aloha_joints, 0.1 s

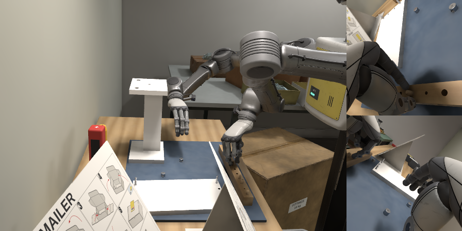R joints 59 57 -81 83 -19 45 77, 611 -110 94, 1 48 -88, -1 88 48, 98, tips 9 -6 134, 25 109 135, 7 108 136, -11 109 131. L joints 99 23 -113 132 69 -94 158, 445 51 57, -12 21 -97, -87 -50 0, 7, tips 16 -34 135, 17 -66 136, 7 -47 80, -11 -44 72. Torso joints 682. Base. Camera 805 1023 590, -13 -93 -35, -99 12 6
[1.720, 0.400, -1.965, 2.311, 1.208, -1.646, 2.755, 0.07, 0.016, -0.034, 0.135, 0.017, -0.066, 0.136, 0.007, -0.047, 0.080, -0.011, -0.044, 0.072, 1.030, 0.991, -1.418, 1.451, -0.335, 0.784, 1.338, 0.95, 0.009, -0.006, 0.134, 0.025, 0.109, 0.135, 0.007, 0.108, 0.136, -0.011, 0.109, 0.131, 0.682, 0.000, 0.000, 0.000]

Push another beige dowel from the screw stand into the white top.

[1.719, 0.400, -1.966, 2.309, 1.204, -1.645, 2.755, 0.06, 0.016, -0.035, 0.135, 0.017, -0.066, 0.136, 0.006, -0.047, 0.080, -0.011, -0.044, 0.072, 1.030, 0.991, -1.418, 1.451, -0.335, 0.784, 1.337, 0.95, 0.009, -0.007, 0.134, 0.025, 0.109, 0.136, 0.007, 0.108, 0.136, -0.011, 0.109, 0.131, 0.682, 0.000, 0.000, 0.000]
